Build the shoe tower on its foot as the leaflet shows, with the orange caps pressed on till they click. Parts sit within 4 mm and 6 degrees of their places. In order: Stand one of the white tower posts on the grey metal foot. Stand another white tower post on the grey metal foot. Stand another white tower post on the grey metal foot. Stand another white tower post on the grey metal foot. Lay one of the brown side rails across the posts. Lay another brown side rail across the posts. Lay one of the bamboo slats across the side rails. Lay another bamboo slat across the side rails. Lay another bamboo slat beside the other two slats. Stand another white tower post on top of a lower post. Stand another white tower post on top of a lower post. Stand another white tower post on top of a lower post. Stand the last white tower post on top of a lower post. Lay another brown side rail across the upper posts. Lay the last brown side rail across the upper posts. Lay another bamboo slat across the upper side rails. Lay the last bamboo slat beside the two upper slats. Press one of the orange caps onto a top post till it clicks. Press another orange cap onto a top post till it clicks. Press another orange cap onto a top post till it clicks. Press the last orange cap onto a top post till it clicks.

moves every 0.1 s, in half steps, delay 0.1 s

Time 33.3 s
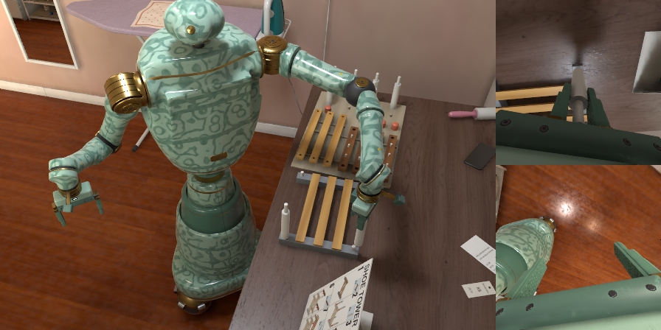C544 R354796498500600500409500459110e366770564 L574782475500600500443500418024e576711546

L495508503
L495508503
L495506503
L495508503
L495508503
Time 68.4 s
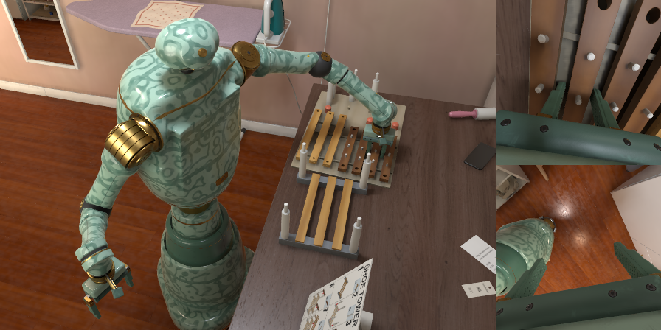C544 R395796423500600500441500419110e374769486 L612820590500600499406500533041e553727612

L500498500500500500460
L500500500500500500460
L500500500500500500460
L499500502500500500490
L499500502500500500490
L500500500500500500490
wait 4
L497474500
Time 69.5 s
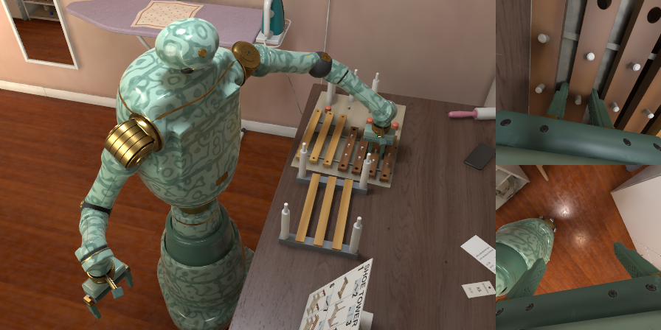C544 R395796423500600500441500419110e374769486 L612820590500600499406500533031e553727611

L493448496498502499500
L468430485500512500500
L440424469500522500500
L419428453500530500500
L404436443500536503500
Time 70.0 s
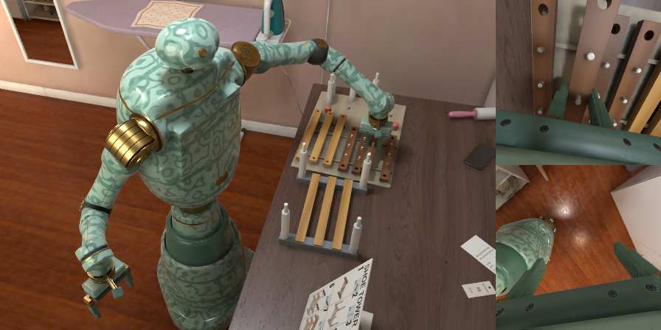C544 R395796423500600500441500419110e374769486 L607808588501600500408501539031e550718622

L402438433500538503500
L404440430499538502500
L410440424499538502500
L412440418500538503500
L419440414500538503500
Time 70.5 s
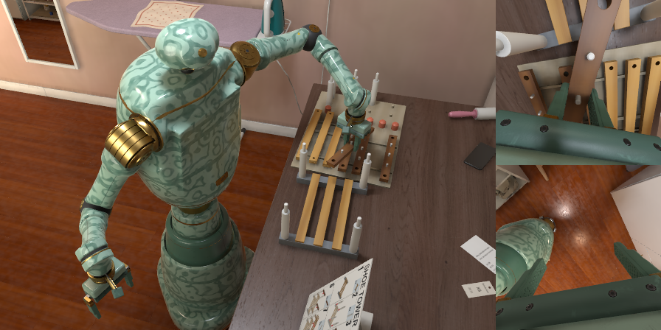C544 R395796423500600500441500419110e374769486 L579789569501600499428502570031e545711630

L423440409502538501500e532502457
L428440403500538500500e541500440
L433444397499540502500e547502422
L440462389500542503500
L446478382500542500500
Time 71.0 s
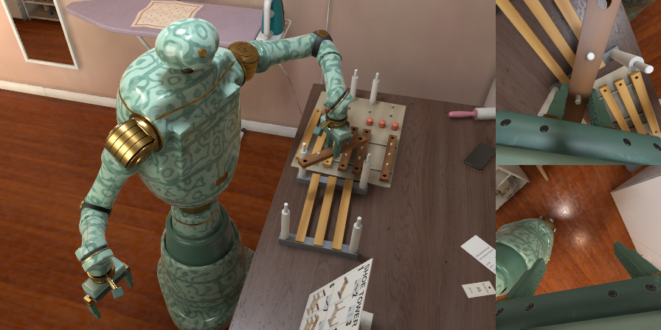C544 R395796423500600500441500419110e374769486 L559774544501600499458501591031e554711617

L453490377500542500500
L458496374500542500500
L468500372498542499500
L477500371497542500500
L484502378497540500500
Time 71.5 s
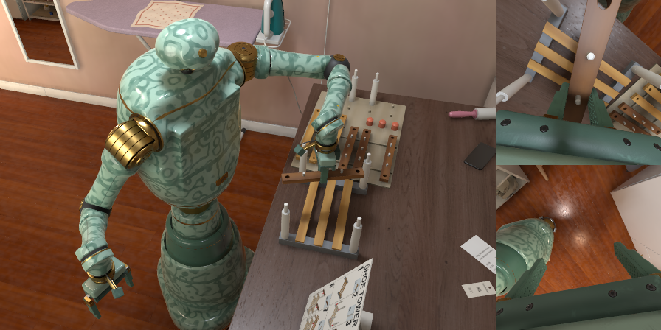C544 R395796423500600500441499419110e373769486 L547771511500600500496500600031e563715582

L489504390498536499500
L494506415498528499500
L499506443498518499500
L501504472497508500500
L502500491497502500500
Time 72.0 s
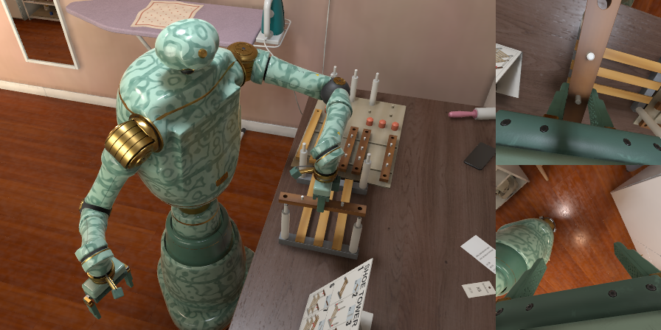C544 R395796423500600500441500419110e373769486 L544772485500600501526499597031e559718556

hold
hold
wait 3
L502500501
hold
hold
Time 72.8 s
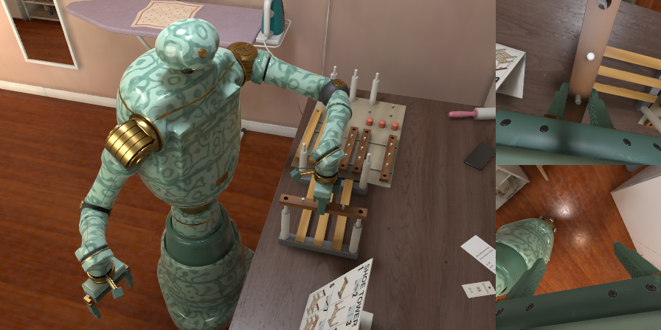C544 R395796423500600500441500419110e373770486 L545773484500600499527501596031e559719556

hold
L499500502
L499504502
L500510503
L499510502
L499510502502500501500
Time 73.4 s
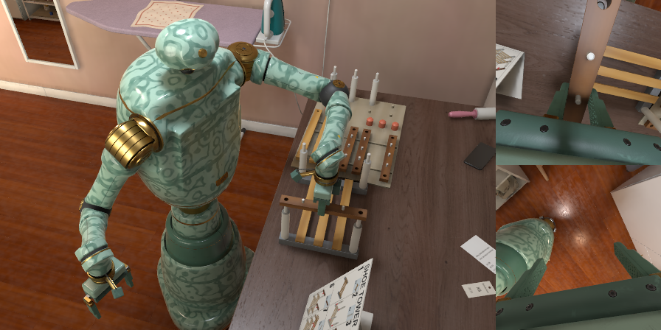C544 R395796423500600500441500419110e373770486 L545774484500600499527501596031e558720556

L500510500
L500510500
L500510500
L499510502
L499510502
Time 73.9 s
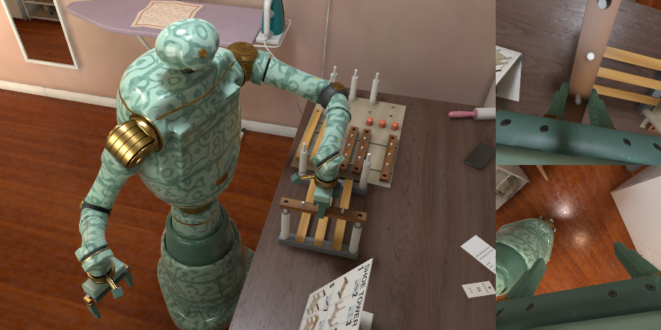C544 R395796423500600500441500419110e373770486 L545777484499600500527500596031e558722556

L500508500
L500508500
L500510500
L499510502
L499510502
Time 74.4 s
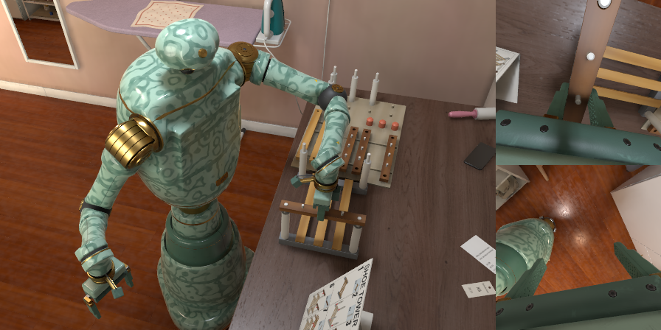C544 R395796423500600500441500419110e373769486 L545780484499600500527500596031e557723556

L500510500
L500510500
L500510500
L499510502
L499508502
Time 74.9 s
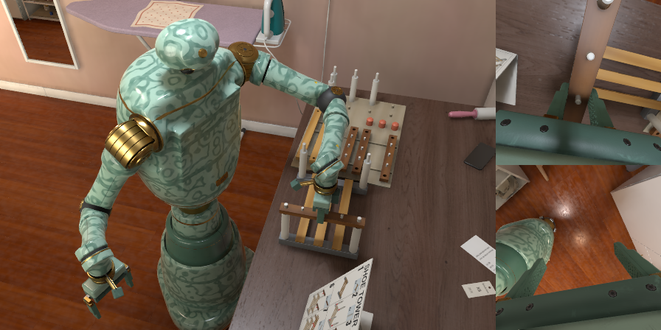C544 R395796423500600500441500419110e373770486 L545783484499600500527500596031e557725556

L500506500
hold
hold
L499500502500500500511
hold
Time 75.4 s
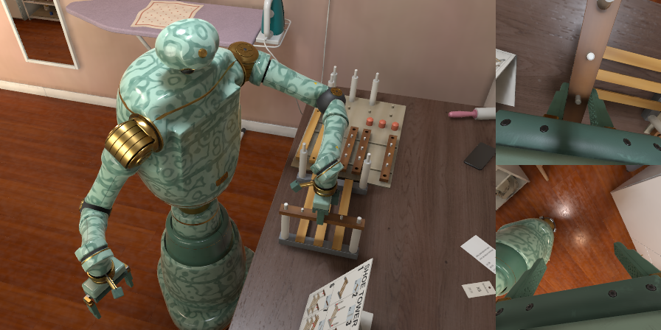C544 R395796423500600500441500419110e373769486 L544785484499600500527500596032e557726556

hold
hold
L500496500
L502476501
L502452507500498500500
L512444535500488500500
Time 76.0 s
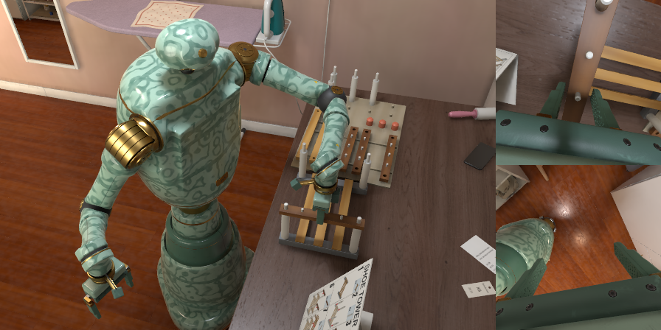C544 R395796423500600500441500419110e373770486 L545781484499600500526500596042e557725556

L525450566500474500500
L535478597500464500500
L541510615500458500500
L543526622502456501500
L543530622502456501500
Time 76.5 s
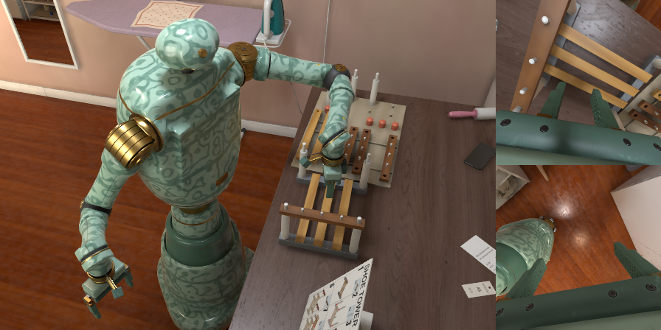C544 R395796423500600500441500419110e373770486 L553775507500600499497501600042e563718576

L541532620502454501500
L542532619502454501500
L544532620500456500500
L544532620500456500500
L542530619502456501500
